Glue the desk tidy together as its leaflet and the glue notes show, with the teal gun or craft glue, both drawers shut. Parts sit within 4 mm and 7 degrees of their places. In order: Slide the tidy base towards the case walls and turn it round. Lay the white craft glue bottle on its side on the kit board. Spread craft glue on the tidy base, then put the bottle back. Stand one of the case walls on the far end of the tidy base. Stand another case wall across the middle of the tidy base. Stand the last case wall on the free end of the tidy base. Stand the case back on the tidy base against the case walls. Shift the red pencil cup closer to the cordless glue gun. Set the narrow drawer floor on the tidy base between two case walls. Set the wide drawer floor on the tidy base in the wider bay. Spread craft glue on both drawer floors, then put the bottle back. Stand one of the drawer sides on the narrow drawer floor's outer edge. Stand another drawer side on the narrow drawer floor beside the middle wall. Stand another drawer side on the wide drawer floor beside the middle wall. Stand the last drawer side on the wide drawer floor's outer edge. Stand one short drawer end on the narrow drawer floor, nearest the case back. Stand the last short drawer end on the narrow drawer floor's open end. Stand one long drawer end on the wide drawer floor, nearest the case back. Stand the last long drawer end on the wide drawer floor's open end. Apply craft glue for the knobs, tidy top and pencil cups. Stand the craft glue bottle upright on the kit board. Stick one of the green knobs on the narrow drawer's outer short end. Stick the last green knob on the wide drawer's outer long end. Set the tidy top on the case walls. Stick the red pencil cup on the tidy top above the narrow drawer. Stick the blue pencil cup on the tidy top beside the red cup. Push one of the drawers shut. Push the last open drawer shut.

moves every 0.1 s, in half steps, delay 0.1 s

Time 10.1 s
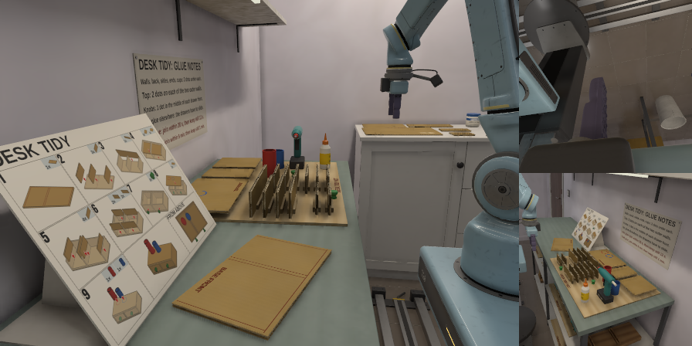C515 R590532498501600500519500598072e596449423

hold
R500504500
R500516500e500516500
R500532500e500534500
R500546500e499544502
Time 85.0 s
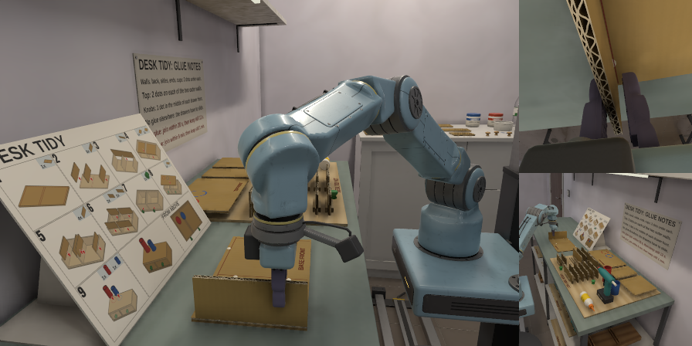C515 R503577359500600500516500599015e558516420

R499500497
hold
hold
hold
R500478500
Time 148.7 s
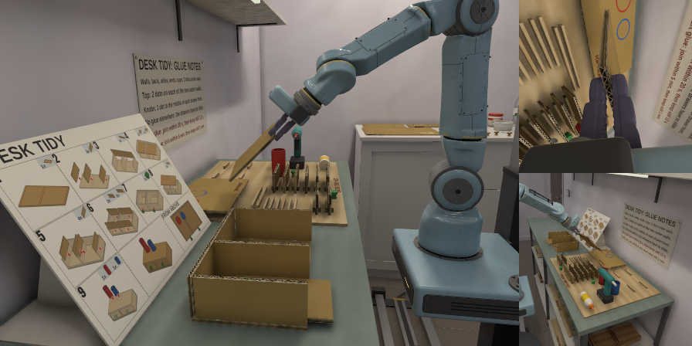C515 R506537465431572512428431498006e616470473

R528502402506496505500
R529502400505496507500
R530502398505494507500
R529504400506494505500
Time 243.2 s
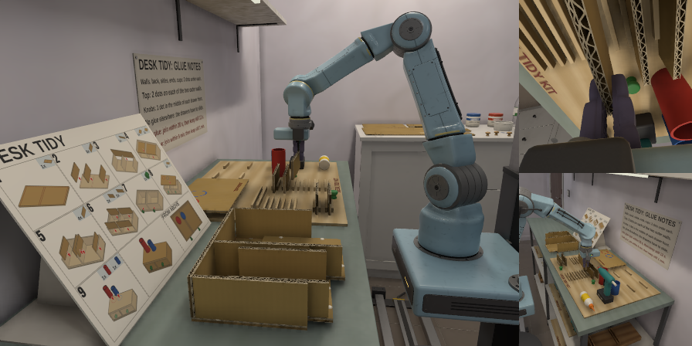C515 R528565525499600499404500527006e600478508

R505484408500536500500
R505488408498538499500
R505488408498538499500
R506490409500536500500
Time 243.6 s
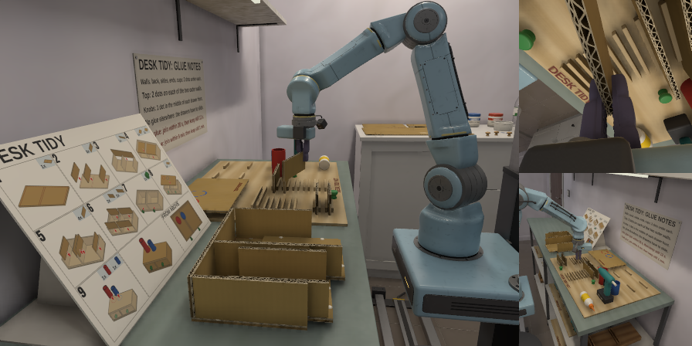C515 R529562505499600499415500552006e602474495

R506492409500536500500
R505492408500536500500
R505492408500536500500
R505492408498536499500
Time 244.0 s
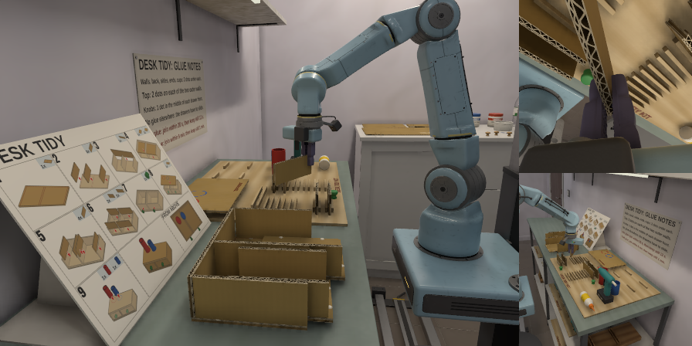C515 R529559484500600500433500574006e604472486

R505494408498538499500
R505494408500538500500
R506494409500536500500
R505496411498536499500
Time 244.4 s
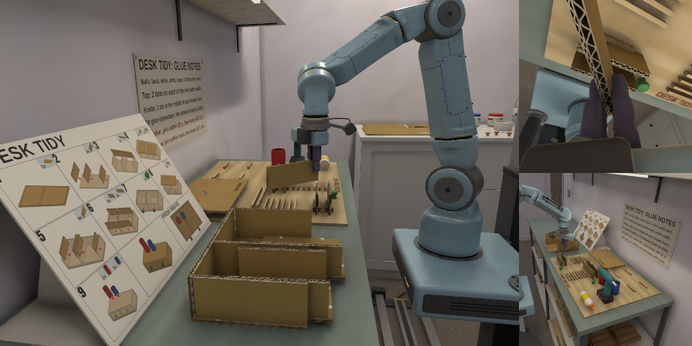C515 R530558464500600500456500590006e603472481

R504498410498538499500
R505498408500536500500e466508496
R505498408500536500500
R503500411500538500500
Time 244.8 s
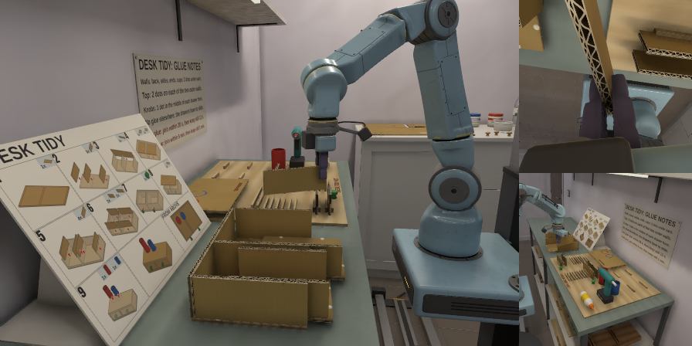C515 R532557443500600500482500598006e598473479

R504504414500534500500
R505504424500530500500
R503506441497524501500
R502510461497516501500
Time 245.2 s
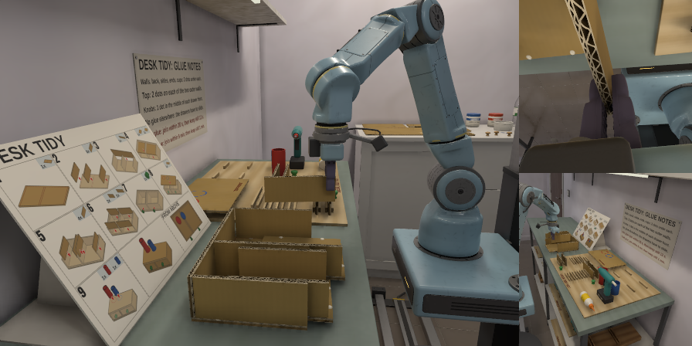C515 R532558425501600500508500600006e589475475

R501508480500510500500
R501502494
hold
hold
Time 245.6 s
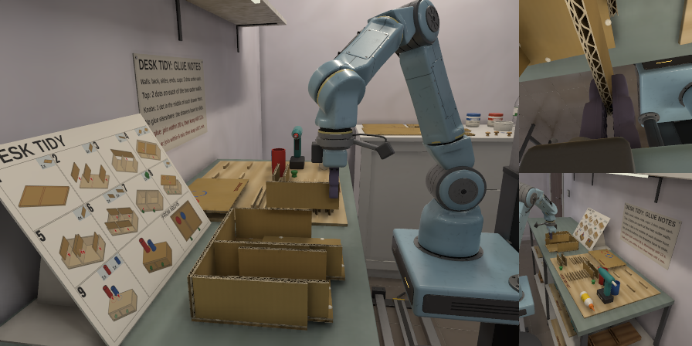C515 R533559419501600500517500599006e586476473

R500516500
R500534500
R500544500
R500546500
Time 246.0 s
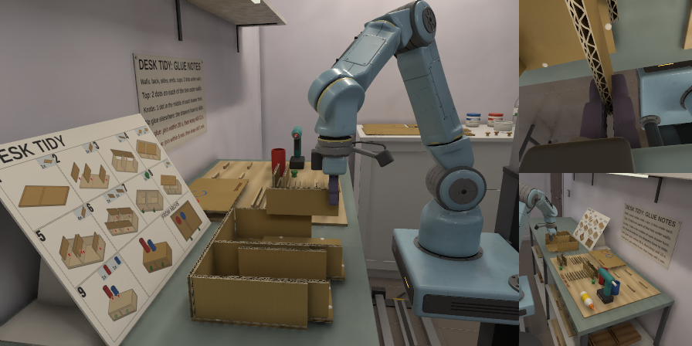C515 R533564419501600500517500599006e584477473

R499544502
R500542504
R502532505
R502524505
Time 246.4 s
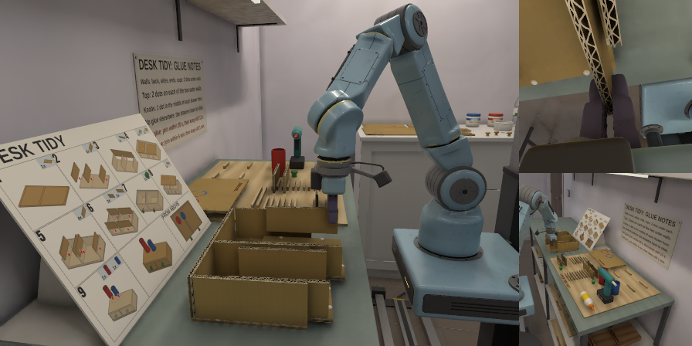C515 R533573420501600500517500599006e579479473

R501516503
R500510500
hold
hold
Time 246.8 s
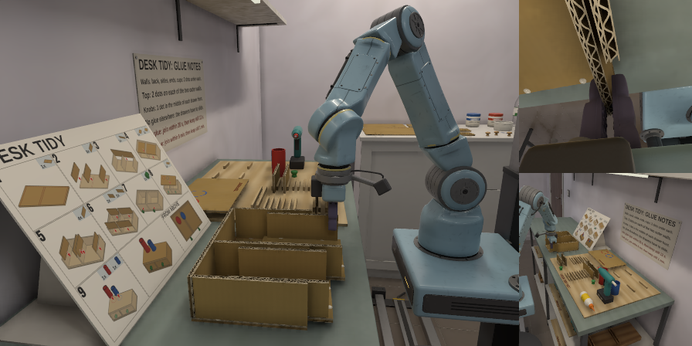C515 R533576420500600500517500599006e578480472

hold
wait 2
R500502500500500500510
R500502500500500500509
hold
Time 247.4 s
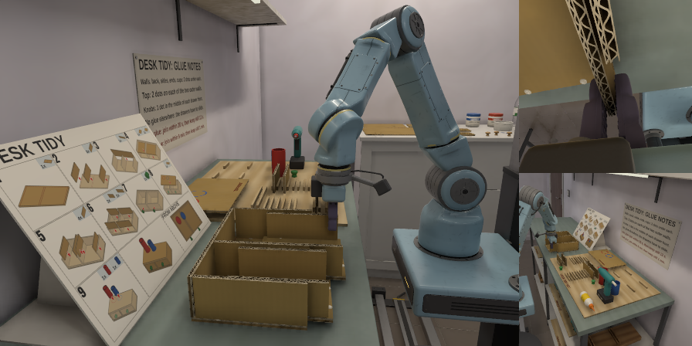C515 R533577420500600500517500599013e578480472

hold
hold
R500500496
hold
R499500497
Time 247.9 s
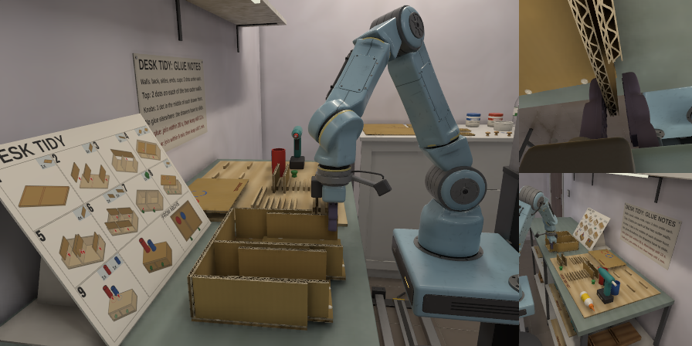C515 R533577420500600500516500599015e577480472

hold
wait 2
R500478500
R500458500
R501452503500496500500
